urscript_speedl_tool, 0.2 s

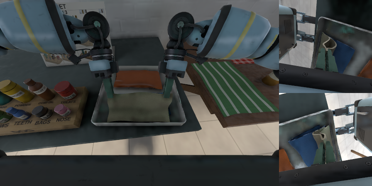R 101 290 202, -11 81 -57, 0 -58 -82, 5. L -109 289 202, 10 82 -57, -1 57 82, 5. Base. Head 0 54. Camera 386, 0 81 58, 100 0 0

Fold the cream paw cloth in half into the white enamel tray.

speedl(in_tool([0.000, 0.000, 0.000, 0.00, 0.00, 0.00]), a=5) # right
rq_move(246) # right
speedl(in_tool([0.000, 0.000, 0.000, 0.00, 0.00, 0.00]), a=5) # left
rq_move(245) # left
set_base([0.000, 0.000, 0.00])
set_head([0.00, 0.00])
